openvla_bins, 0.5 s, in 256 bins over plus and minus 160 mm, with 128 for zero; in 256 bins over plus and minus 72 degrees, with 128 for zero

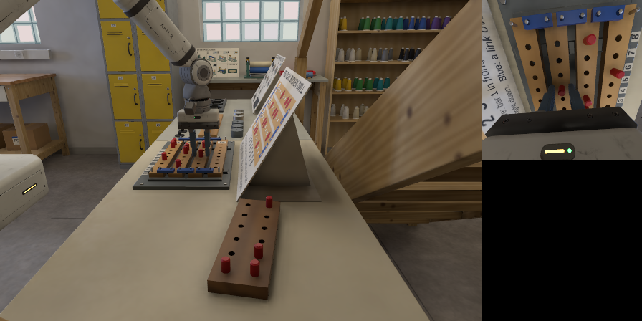R -115 -25 942, 1 93 35, -100 1 2, 26. Camera 348, -1 -94 -35

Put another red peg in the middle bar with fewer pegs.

129 113 116 128 128 128 52
